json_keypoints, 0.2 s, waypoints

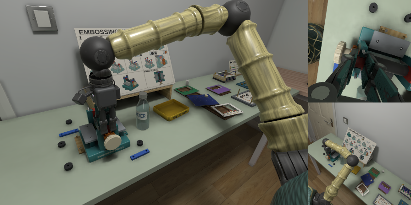R 663 -152 128, 0 0 -100, 78 -62 0, 20. Base. Camera 395 201 458, 25 -83 -49, -95 -31 5
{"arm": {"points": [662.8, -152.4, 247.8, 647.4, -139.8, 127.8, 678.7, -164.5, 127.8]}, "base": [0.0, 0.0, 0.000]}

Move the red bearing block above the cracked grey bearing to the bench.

{"arm": {"points": [662.9, -152.8, 254.2, 651.0, -142.7, 134.1, 676.0, -162.5, 134.2]}, "base": [-0.1, 0.0, 0.000]}
